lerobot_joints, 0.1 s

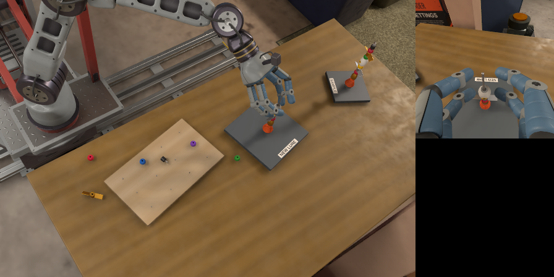R joints -45 15 82 -39 41 141, 867 423 142, 78 20 -59, 25 -97 0, 32, tips 18 -24 147, 18 24 147, -18 23 146, -18 -23 147. Torso joints 70. Camera 1207 -160 1011, -35 37 -86, 58 81 11
{"j1.pos": -45.0, "j2.pos": 15.3, "j3.pos": 81.7, "j4.pos": -39.1, "j5.pos": 40.6, "j6.pos": 140.8, "grip.pos": 25, "thumb_x.pos": 18.4, "thumb_y.pos": -24.1, "thumb_z.pos": 146.8, "index_x.pos": 18.4, "index_y.pos": 24.0, "index_z.pos": 147.0, "middle_x.pos": -18.4, "middle_y.pos": 23.3, "middle_z.pos": 146.5, "ring_x.pos": -18.4, "ring_y.pos": -23.5, "ring_z.pos": 146.9, "t1.pos": 69.5}

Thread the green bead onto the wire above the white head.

{"j1.pos": -44.9, "j2.pos": 14.2, "j3.pos": 82.4, "j4.pos": -38.1, "j5.pos": 40.0, "j6.pos": 139.9, "grip.pos": 26, "thumb_x.pos": 18.4, "thumb_y.pos": -24.3, "thumb_z.pos": 146.9, "index_x.pos": 18.4, "index_y.pos": 23.9, "index_z.pos": 147.1, "middle_x.pos": -18.4, "middle_y.pos": 23.6, "middle_z.pos": 146.7, "ring_x.pos": -18.4, "ring_y.pos": -23.3, "ring_z.pos": 146.8, "t1.pos": 69.5}
